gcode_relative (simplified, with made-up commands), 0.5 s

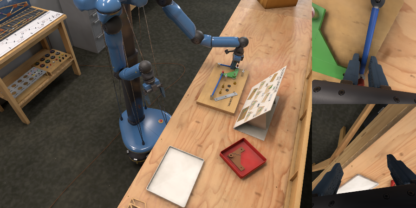R 411 -215 169, 35 0 -94, 28 95 11, 94. L 525 503 47, -11 -7 -99, -53 85 0, 23. Base. Camera 1172 -944 1286, -49 46 -74, 72 70 -3

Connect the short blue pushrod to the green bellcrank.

T2 G91 G1 X-0.2 Y-0.3 Z-0.3 A0.0 B0.0 C0.0 S0.0
